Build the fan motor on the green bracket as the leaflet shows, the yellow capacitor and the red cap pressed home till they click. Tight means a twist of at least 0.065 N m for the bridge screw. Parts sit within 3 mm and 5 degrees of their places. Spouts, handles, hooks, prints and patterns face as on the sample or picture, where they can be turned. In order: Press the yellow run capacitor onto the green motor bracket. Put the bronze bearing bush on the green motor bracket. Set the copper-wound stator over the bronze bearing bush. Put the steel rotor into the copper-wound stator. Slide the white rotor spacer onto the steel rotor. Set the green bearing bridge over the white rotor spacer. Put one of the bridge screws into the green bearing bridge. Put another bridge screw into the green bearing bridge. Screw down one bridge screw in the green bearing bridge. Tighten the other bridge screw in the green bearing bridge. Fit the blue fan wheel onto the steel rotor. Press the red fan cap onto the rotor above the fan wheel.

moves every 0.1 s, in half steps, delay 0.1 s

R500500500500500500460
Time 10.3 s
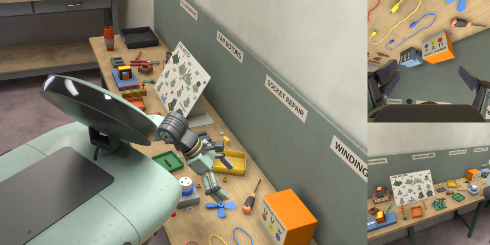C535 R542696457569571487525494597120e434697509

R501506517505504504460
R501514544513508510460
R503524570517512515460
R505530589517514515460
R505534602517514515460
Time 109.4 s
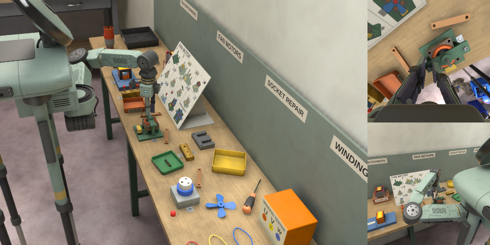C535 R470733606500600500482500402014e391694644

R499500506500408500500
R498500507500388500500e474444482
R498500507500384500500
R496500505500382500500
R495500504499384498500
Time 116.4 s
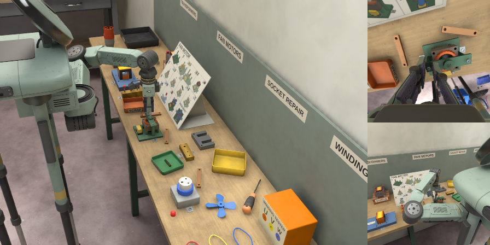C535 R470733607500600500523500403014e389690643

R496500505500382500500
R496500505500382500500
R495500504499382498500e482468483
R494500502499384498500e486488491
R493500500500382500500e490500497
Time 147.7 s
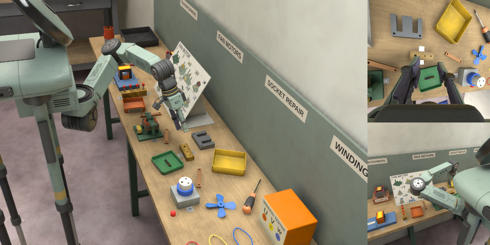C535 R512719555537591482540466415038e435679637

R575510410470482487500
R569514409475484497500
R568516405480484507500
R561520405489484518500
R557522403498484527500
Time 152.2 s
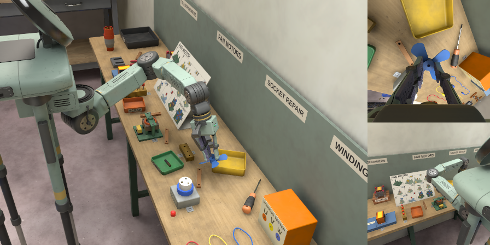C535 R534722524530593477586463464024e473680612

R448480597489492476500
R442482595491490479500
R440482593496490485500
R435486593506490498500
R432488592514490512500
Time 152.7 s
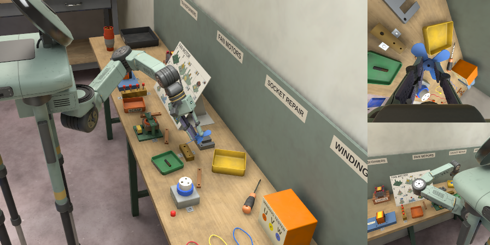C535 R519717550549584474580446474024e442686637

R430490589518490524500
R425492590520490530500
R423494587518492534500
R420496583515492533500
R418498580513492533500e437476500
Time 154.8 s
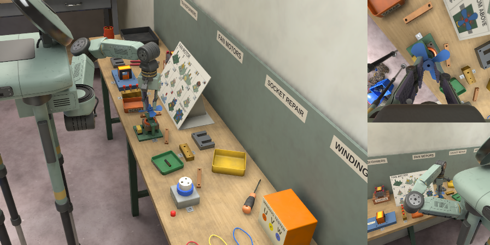C535 R472719596501600500598499480024e397680642

R500516500
R498518501
R498520501
R500520500
hold
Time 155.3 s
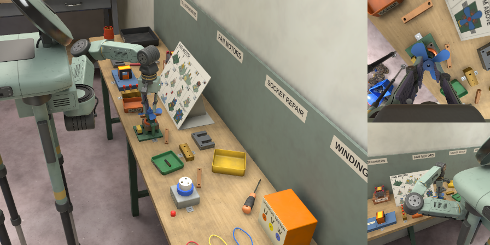C535 R472723596501600500598499480024e397682642

hold
hold
R500512500
R500520500
R500526500
R500526500
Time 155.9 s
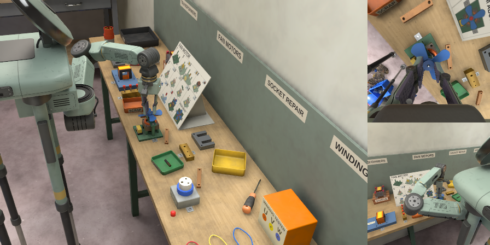C535 R472725596501600500598499480024e397684643

R500526500
R500532500
R500534500
hold
hold
R500516500
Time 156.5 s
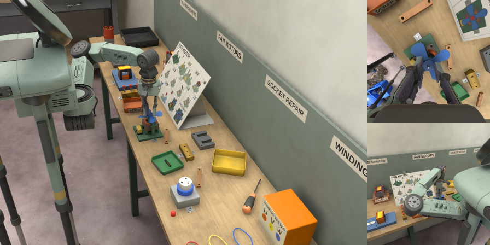C535 R472727596502600500598498480024e397685643

R500502500500500503512
R500498500
hold
hold
hold
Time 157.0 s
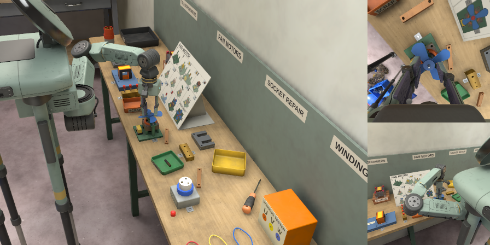C535 R472726596500600500598500480036e397684643

hold
R512478486500502497500
R526458468500504497494
R541456441501506494500
R552464420500508493500e576452485
R556470409497508490500e583454480
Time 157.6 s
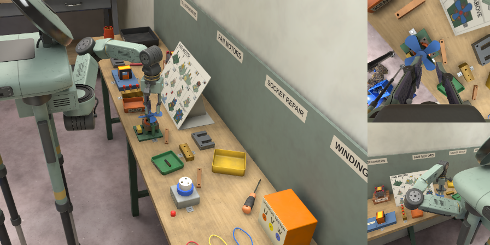C535 R477720590503600500597497478030e405679642

R557474403495508486500e584466478
R553476402491508484500e595500486
R549478400489508483500e592506482
R547482396487508483500e594516481
R543484394485508481500e592518475
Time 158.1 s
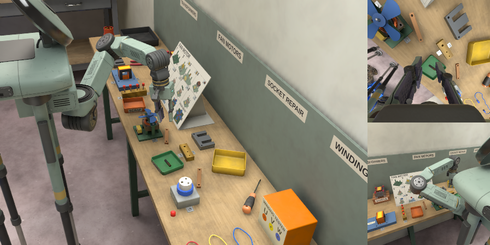C535 R493712561516599494594483470030e434673635

R540484391483508481500e581512474
R536484389478508481500
R531488389477508483500
R527490387478510484500
R521492389480510490500e573514457
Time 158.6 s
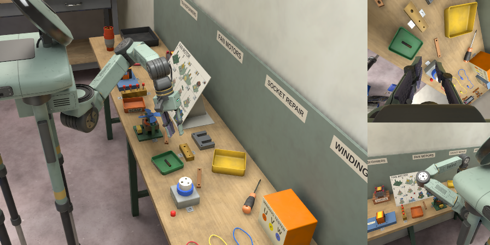C535 R502708535529593478588465468030e449674629

R515494388485510497500e588520443
R511500389498508507500e601512415
R505504388511508517500e607500386
R498510386520508523500e607504360
R492516390525508523500e586494352
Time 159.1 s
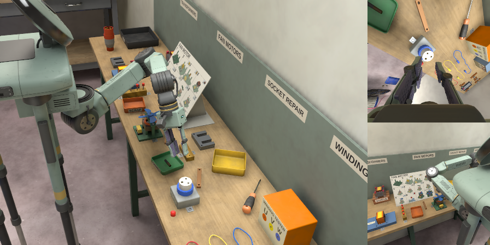C535 R505707504524592470586466463030e474675608

R483528392527508522500
R478542399529508518500
R480566427527508515500
R484588457523506513500
R493604480513504507500
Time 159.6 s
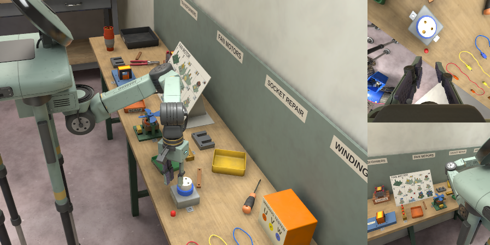C535 R501717478504600494587494452030e489673570

R497608492
R498588501500500500500
R500564503
R501532502
hold
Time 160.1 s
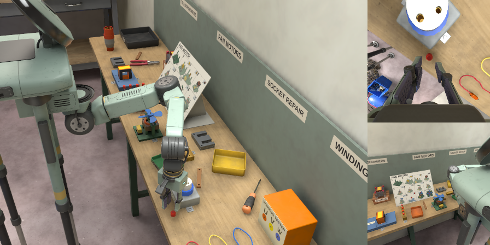C535 R500741476500600501587500450030e494683566

R500500500
hold
hold
R504508505
R507516510
R506522508
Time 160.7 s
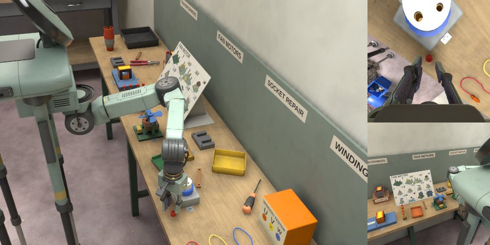C535 R500743476500600500587500450030e494684566

R502524503
R500524500
R500522500
R500514500
hold
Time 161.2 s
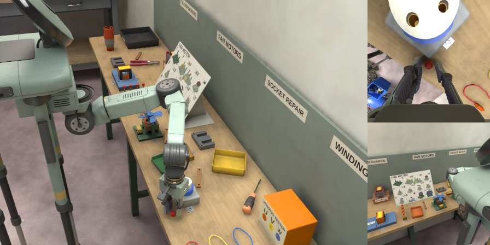C535 R501749477500600500587500450030e494687567

hold
R500500500500500500470
hold
hold
hold
hold
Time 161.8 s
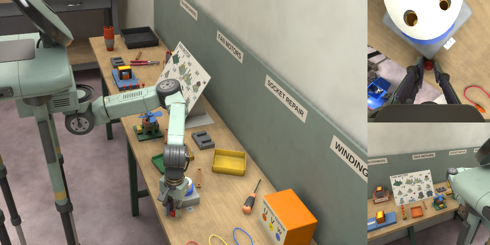C535 R501750477500600500587500450018e495687567

hold
hold
hold
hold
hold
R500470500
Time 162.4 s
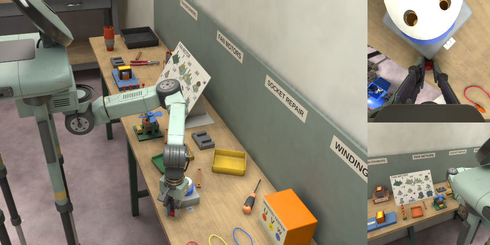C535 R501750477500600500587500450017e495687567

R500436500
R500408500
R500396503499500498500
R504392512491500494500
R509402526482500489500
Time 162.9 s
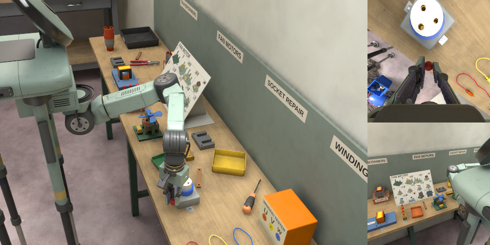C535 R501732477501600499587499450017e492679567

R515424556473500485500
R522444584470500480500
R520466603470500477500
R515478609472498473500e440548652
R505488609477498473500
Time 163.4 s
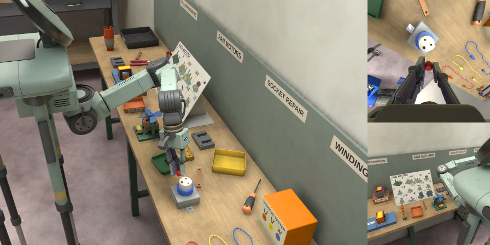C535 R506713497519595474584471454017e479680603

R499494611483498475500
R492498612498498484500
R489502611511498494500
R483506609520498507500
R478508613525496513500
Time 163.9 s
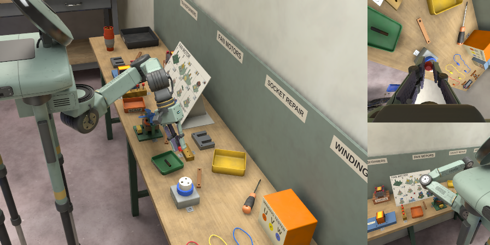C535 R505712523534588468579455458017e463689625

R473510609527496515500
R468510610526498518500
R463510609523500520500e433486531
R459512607520500520500e416472532
R456512604517498519500e401460528
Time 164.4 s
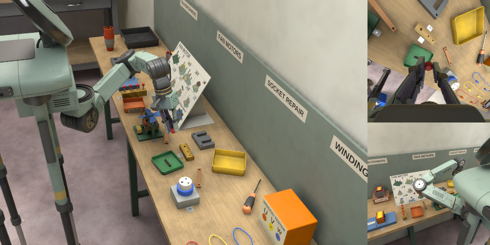C535 R497714553522597487584474452017e446688636

R452512602513498517500e400472524
R450514599511500517500e396478519
R446514597508500517500e387476513
R440514596505500514500e385486507
R441514591504500512500e390492501
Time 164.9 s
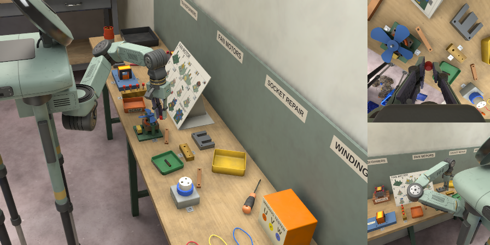C535 R484718580508600498587493451017e417681642

R451510570503500510500e411484492
R464506548e438490492
R481504525502500503500
hold
hold
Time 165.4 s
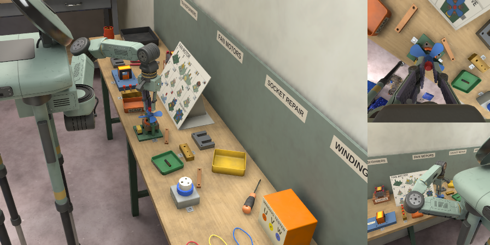C535 R472720596501600500587499451017e397680642

hold
R500502500
R500506500
R500510500
R500510500
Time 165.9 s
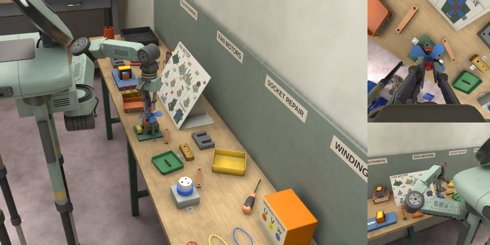C535 R473721596500600501587500451017e397680642

R500510500
R500512500
R500512500
R500512500
hold
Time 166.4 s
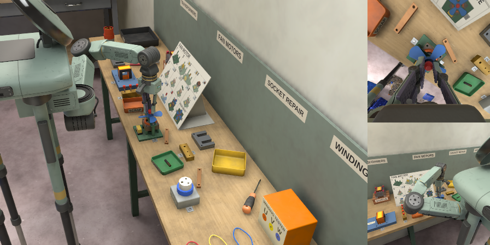C535 R473724596500600501587500451017e397682642

R500504500
R502504499
hold
R500506500
R500512500
R502520499
R502528499
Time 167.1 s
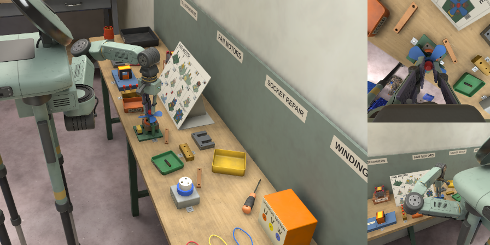C535 R472724596501600501587500451017e397682642

R502534499
R500536500
hold
hold
R500524500
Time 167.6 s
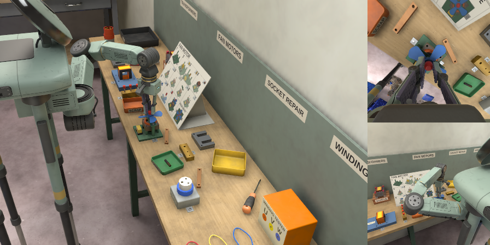C535 R472725596501600501587499451017e397683642

R500514500
R500504500
R500496500
R500494500
hold
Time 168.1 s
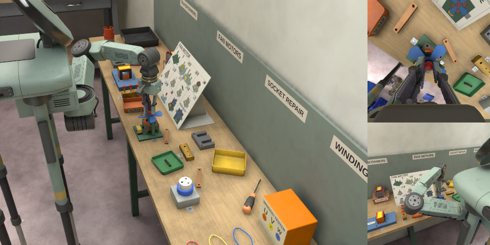C535 R473724596500600500587500451017e397683642

hold
R500500500
R500502500500500500510
hold
R502502499
hold
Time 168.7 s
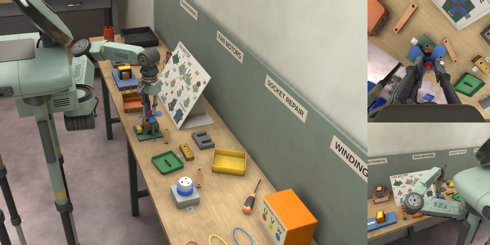C535 R473725596500600500587500451027e397683642

hold
hold
R497474500
R492446496500500500533
R483424491
R476418485e489458483
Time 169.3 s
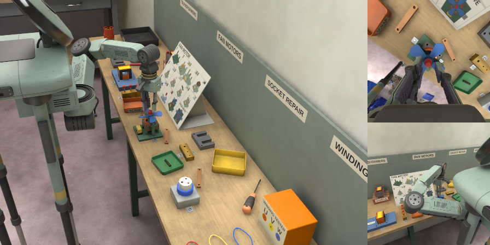C535 R472719596501600500587500451027e397680642

R477430487e491464484
R484450489e494476489
R491474494e498488494
R496494498498500501500e499496498
hold
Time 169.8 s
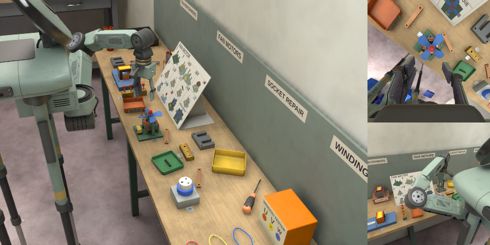C535 R467704593501600501587500451060e395673638

hold
hold
hold
hold
hold
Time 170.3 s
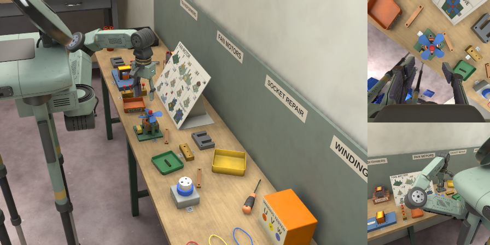C535 R467704593500600500587500451060e395673638

hold
hold
hold
hold
hold
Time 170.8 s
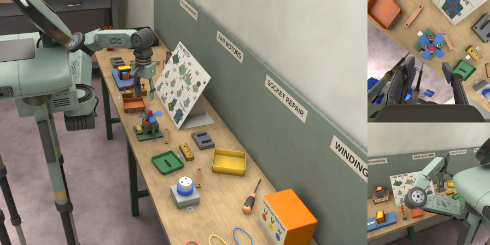C535 R467704593500600500587500451060e395673638

done
